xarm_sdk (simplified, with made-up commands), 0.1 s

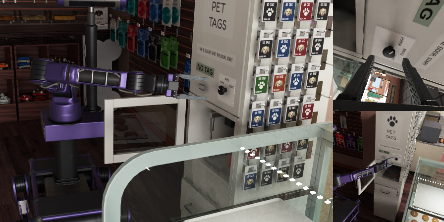R 587 423 1223, 28 96 -8, -20 14 97, 56. Camera 1954 -213 1634, -89 32 -32, 33 94 4
arm.set_servo_cartesian([587.3, 423.0, 1223.0, 94.7, 13.3, 164.7])
arm.set_gripper_position(595)

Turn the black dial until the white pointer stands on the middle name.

arm.set_servo_cartesian([589.5, 428.3, 1222.9, 94.4, 13.9, 165.6])
